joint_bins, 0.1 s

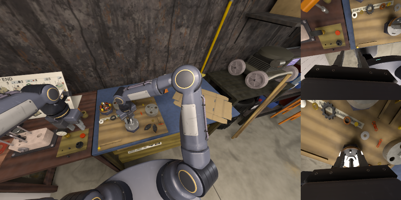R joints -14 47 26 94 -40 62 30, 435 16 75, -1 0 -100, 50 -86 0, 39. L joints -9 3 -4 107 -21 72 -3, 372 254 205, 0 0 -100, -25 -97 0, 40. Torso joints 504. Base. Camera 49 -20 666, 65 -18 -74, -27 -96 0

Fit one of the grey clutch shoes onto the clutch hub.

128 128 128 128 128 128 128 126 128 128 128 128 128 128 128 93 128 128 128 128
